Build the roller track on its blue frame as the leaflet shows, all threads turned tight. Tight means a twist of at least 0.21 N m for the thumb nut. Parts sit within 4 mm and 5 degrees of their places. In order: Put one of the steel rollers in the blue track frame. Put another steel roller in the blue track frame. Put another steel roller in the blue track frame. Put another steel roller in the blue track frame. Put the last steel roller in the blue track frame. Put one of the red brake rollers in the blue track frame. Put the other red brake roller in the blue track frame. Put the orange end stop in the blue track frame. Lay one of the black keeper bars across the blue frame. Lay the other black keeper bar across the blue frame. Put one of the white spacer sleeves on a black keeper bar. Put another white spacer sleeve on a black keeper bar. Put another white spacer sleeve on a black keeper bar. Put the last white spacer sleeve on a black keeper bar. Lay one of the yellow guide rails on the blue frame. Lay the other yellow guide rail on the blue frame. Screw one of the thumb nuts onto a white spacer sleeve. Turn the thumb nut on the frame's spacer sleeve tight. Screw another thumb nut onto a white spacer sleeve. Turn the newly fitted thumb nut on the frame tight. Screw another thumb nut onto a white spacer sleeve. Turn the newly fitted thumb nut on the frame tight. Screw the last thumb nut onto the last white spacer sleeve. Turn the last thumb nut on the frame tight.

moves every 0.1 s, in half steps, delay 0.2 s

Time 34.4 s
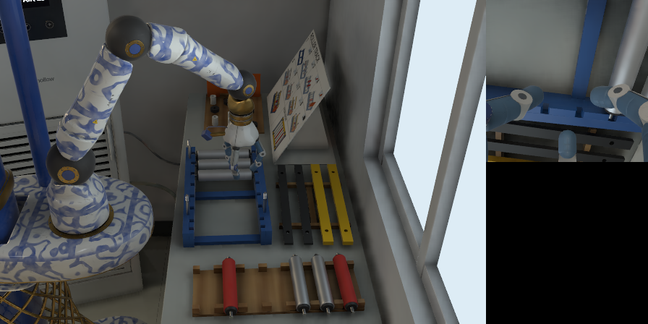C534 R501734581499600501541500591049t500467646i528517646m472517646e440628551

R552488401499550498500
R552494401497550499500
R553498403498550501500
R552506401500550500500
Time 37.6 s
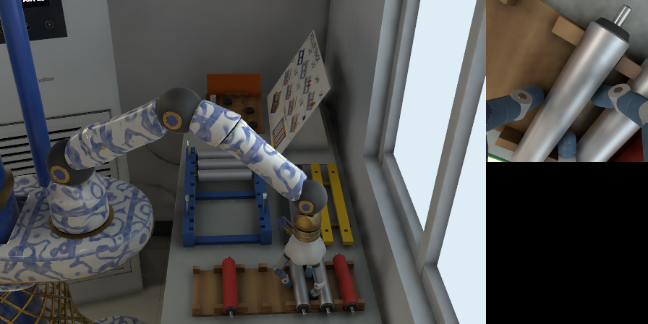C534 R535759503500600499600500505049t500467646i528517646m472516646e468656525

Rt500505500i497498500m504498500
Ri497498500
Rt500505500i497498500m504498500
Rt500499500i496498500m503497500
Rt500503499i497498499m502498499
Rt500507498i494496498m506496498
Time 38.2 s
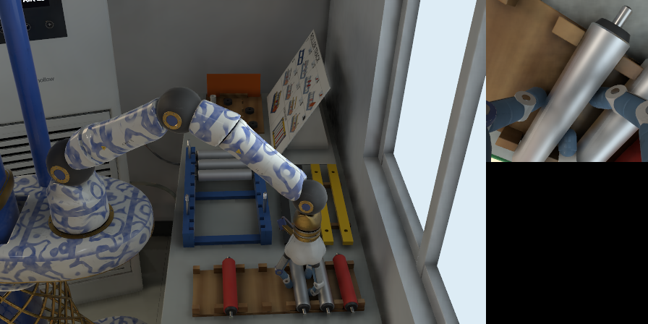C534 R535759503500600499600500505043t500470647i525515646m476515647e468656525

Rt500511496i492494496m509494496
R498496501
R500482500t500510497i492493497m508493497
R496462505500498500500t500510497
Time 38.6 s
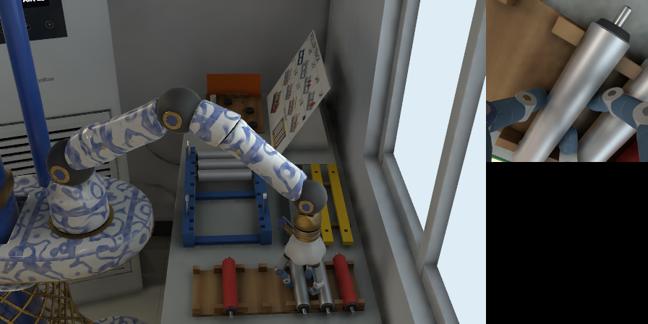C534 R535759503500600499600500505036t500472646i521514645m480515645e467656525

R479446528500486500500
R459438553500472500500
R443442574500458500500
R437452582500448500500
